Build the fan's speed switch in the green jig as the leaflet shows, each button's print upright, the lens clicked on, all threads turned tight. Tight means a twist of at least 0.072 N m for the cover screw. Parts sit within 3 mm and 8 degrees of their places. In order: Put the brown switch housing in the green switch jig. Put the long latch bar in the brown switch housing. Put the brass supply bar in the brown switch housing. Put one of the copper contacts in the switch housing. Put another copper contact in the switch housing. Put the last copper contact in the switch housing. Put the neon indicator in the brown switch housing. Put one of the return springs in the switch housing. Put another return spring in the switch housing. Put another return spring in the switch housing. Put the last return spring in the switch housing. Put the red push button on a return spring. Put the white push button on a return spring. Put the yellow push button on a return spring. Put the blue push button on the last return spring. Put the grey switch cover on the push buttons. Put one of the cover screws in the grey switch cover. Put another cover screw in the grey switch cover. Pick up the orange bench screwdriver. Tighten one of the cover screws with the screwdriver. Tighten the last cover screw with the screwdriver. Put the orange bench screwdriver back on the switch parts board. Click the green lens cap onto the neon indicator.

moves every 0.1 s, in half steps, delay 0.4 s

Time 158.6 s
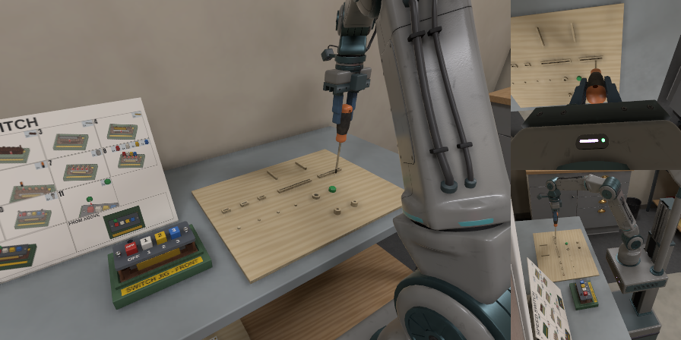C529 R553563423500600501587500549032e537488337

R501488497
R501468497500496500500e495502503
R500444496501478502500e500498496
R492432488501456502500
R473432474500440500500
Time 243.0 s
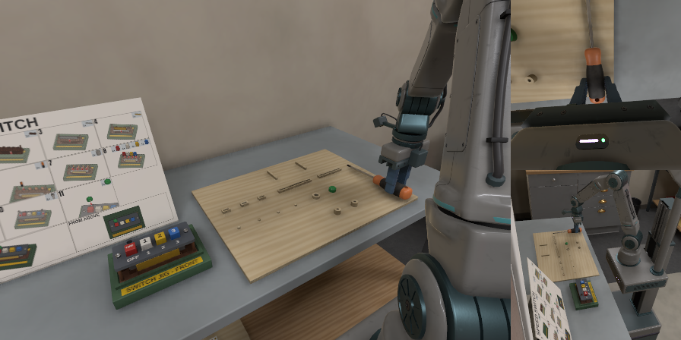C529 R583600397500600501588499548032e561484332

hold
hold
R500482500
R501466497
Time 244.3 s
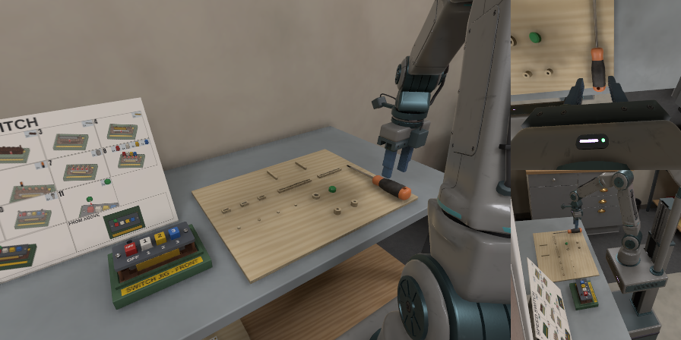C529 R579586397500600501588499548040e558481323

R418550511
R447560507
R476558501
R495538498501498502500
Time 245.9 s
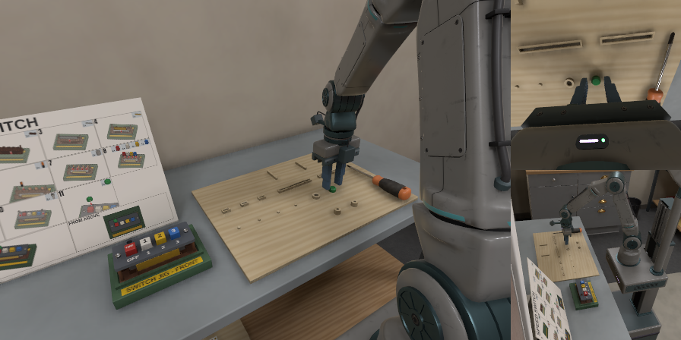C529 R544600402500600501588499548031e549484332

hold
hold
hold
R501502497
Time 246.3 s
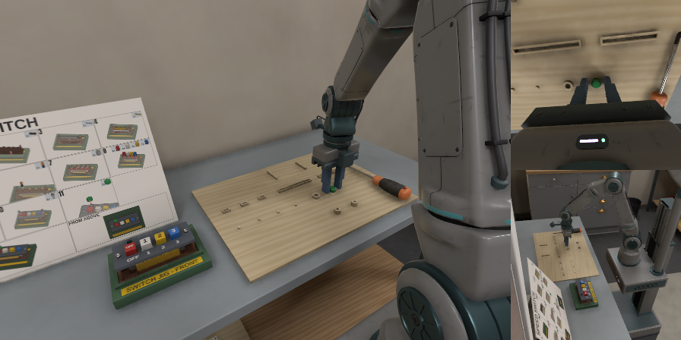C529 R544602402500600501588499548031e549485334

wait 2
R502492499
R501478497
R495448496
R486424491
R462422479
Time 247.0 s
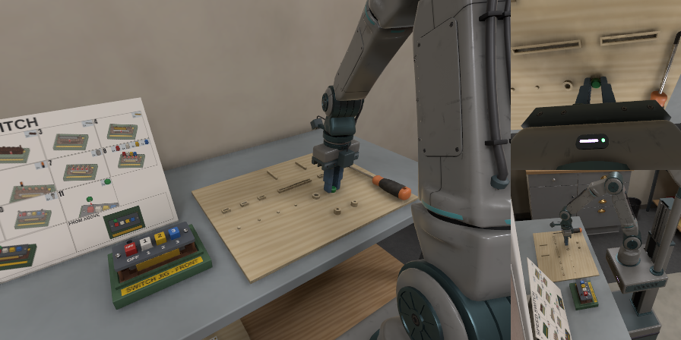C529 R544602402500600501588499548018e549485334

R438438467
R419466456
R409488450
R404500448
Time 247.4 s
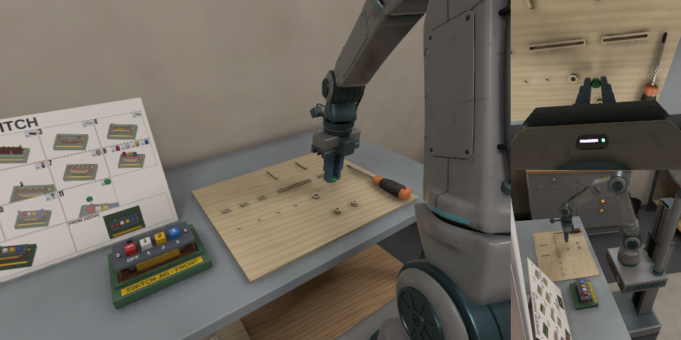C529 R543591401500600501588499548018e550482327

R404502448
R404502448
R404500448
R404500448
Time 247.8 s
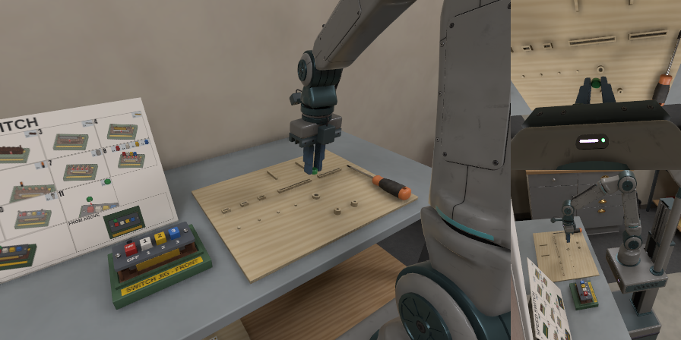C529 R527582392500600501588499548018e548479317

R404502448
R404502448
R404502448
R404502448
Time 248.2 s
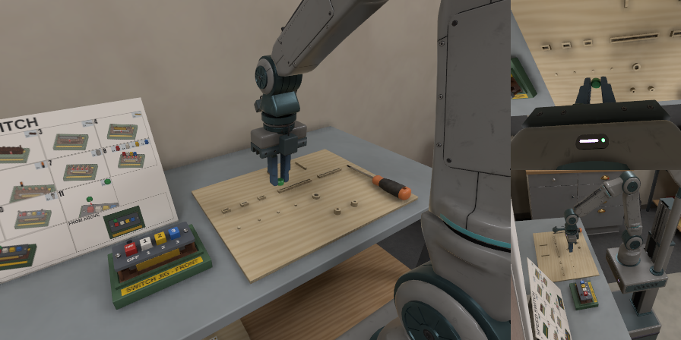C529 R505582381500600501588499548018e545479314

R405502450
R405500450
R402500449
R402502449
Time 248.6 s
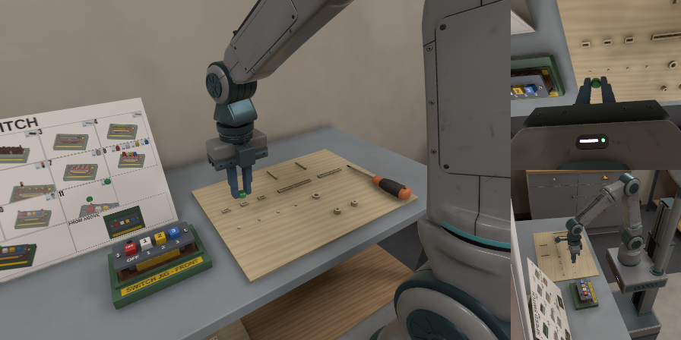C529 R484583370500600501588500548018e539480314

R404502448
R405504450
R409508450
R425516460
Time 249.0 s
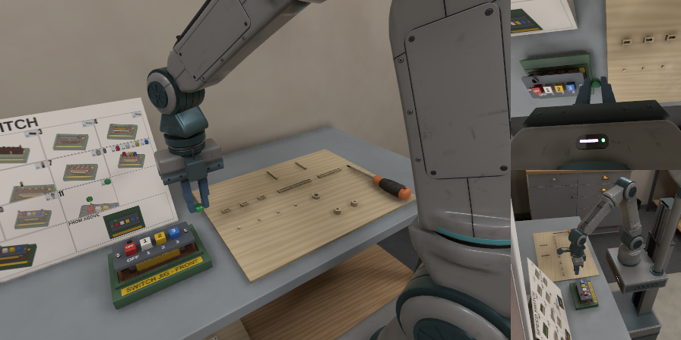C529 R463582359500600500588500548018e531482317

R450522472
R477516485
hold
R502502499
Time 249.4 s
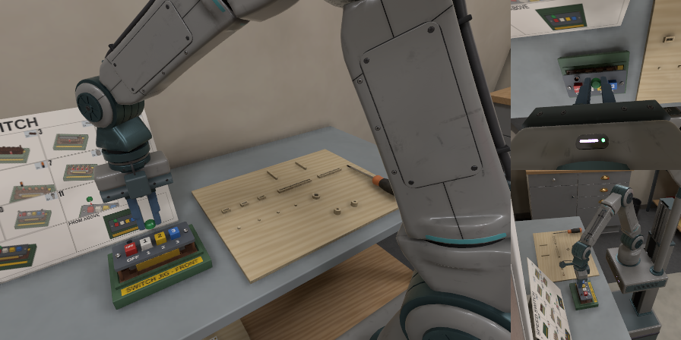C529 R442583348500600500588500548018e518487319

R502502499500502500500
hold
hold
hold
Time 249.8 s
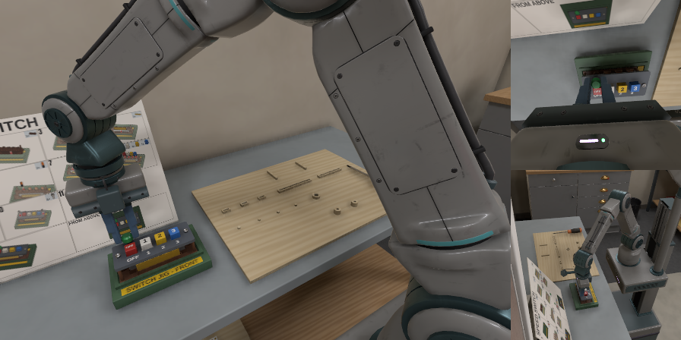C529 R435586344500600500588500548018e513490320

hold
R502504499
R502508499
R502512499501500502500
R502510499
R502506499
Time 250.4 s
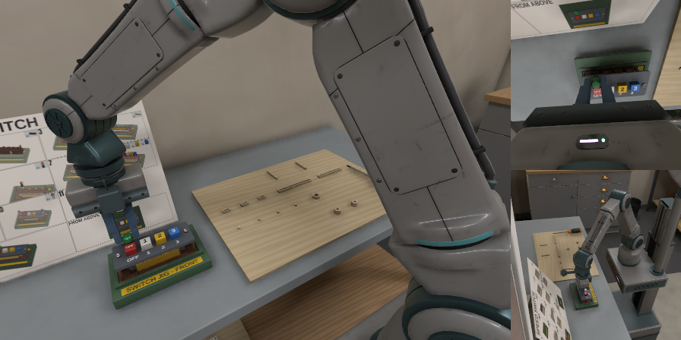C529 R435586345500600500588500547018e513490320

R502504499
hold
hold
hold
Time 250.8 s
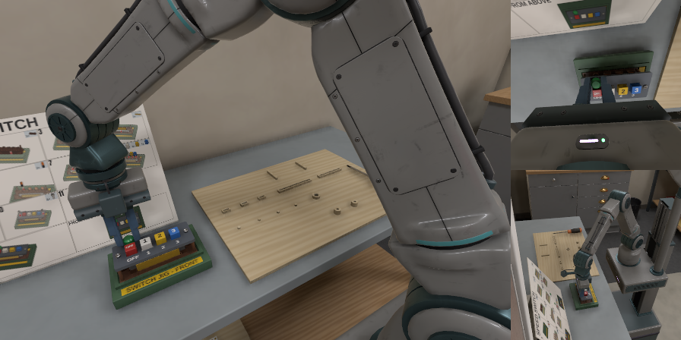C529 R435588345499600500588501547018e513490321

R501508497
R502514499
R502516499
R502520499
hold
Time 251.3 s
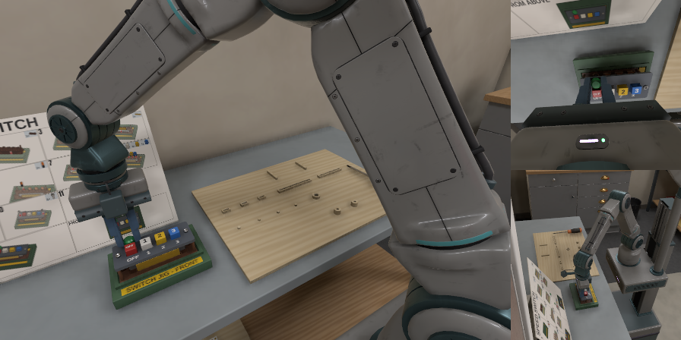C529 R435588345499600500588501547018e513490321

hold
R502512499
R502506499
R502502499
R502498499
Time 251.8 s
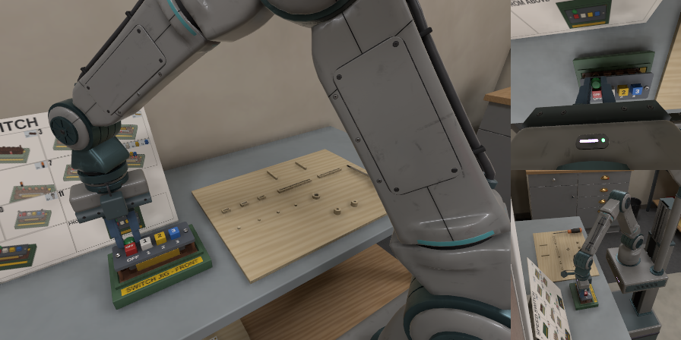C529 R435589345499600500588501547018e512490321

R502496499
hold
hold
hold
R501502497
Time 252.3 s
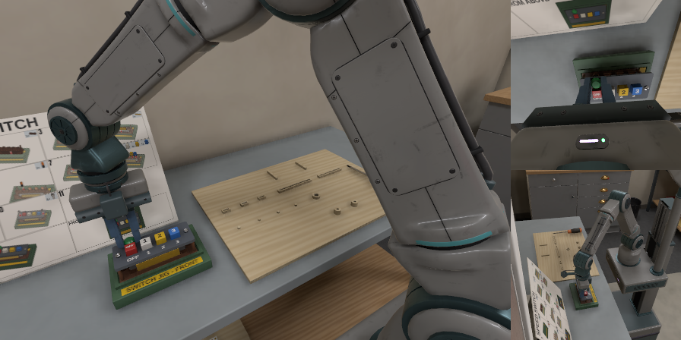C529 R435589345499600500588501547018e512490321

R501504497
R502504499
R502502499
hold
hold
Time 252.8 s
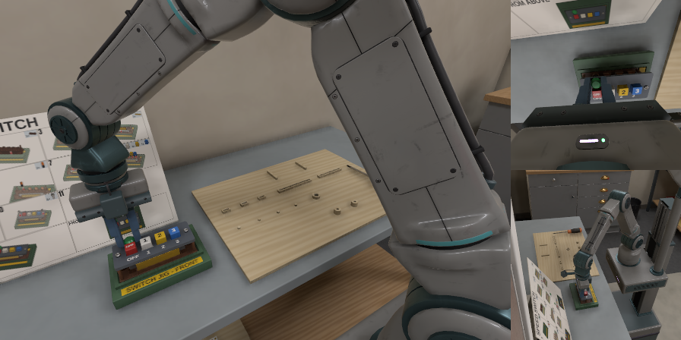C529 R435589345499600500588501547018e513490321

hold
hold
R502504499
hold
hold
R502504499500500500510
R502504499500500500506
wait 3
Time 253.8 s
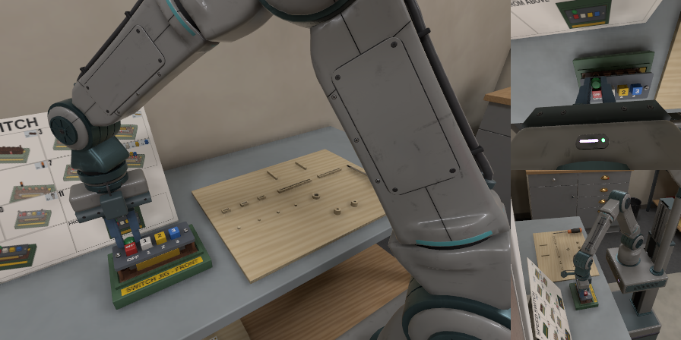C529 R435589345499600500588501547023e512490321

hold
R502484499
R501466497500500500540
R503442496500500500540
R505428493500500500534
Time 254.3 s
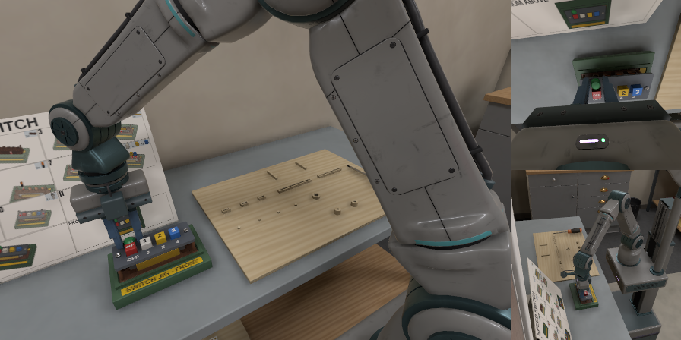C529 R436589345499600500588501547024e512490321

R510418484
R514418475
R516432469
R517450471
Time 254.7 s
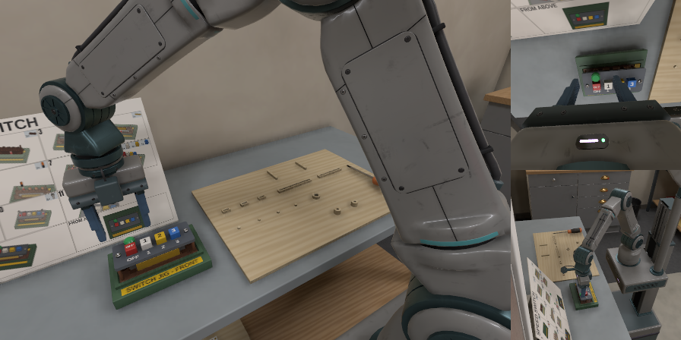C529 R436580345499600500588501547070e515489319

R510474481
hold
hold
hold
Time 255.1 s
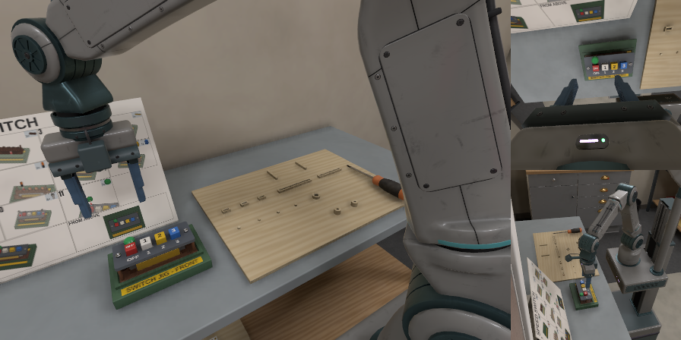C529 R439564339499600500588501547070e521484314

hold
hold
hold
hold
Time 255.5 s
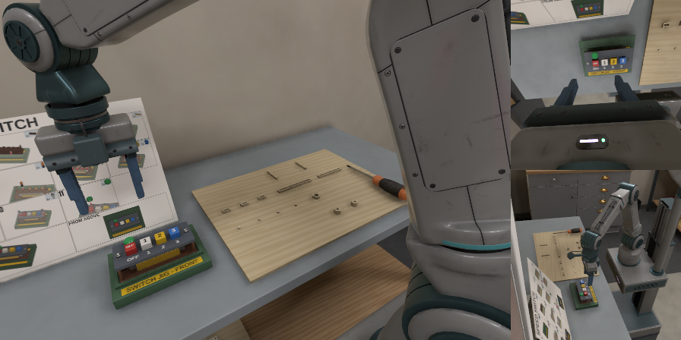C529 R439562338499600500588501548070e523483313

hold
hold
hold
hold
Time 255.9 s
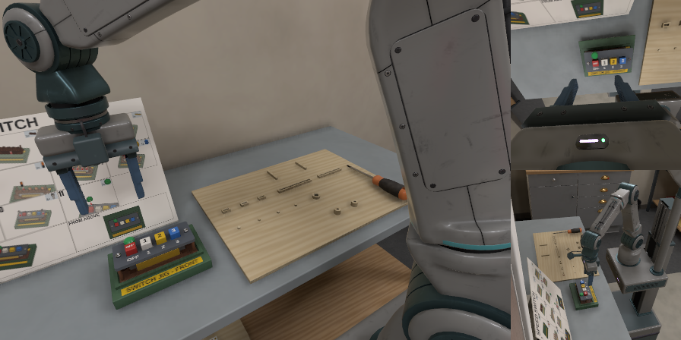C529 R439562338499600500588501547070e523483313

hold
hold
hold
hold
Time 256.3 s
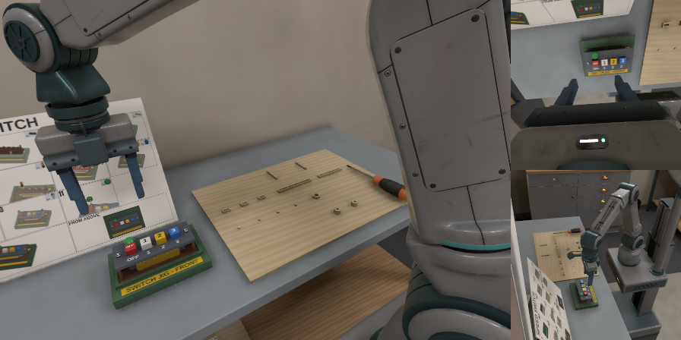C529 R439562338499600500588501547070e523483313

done
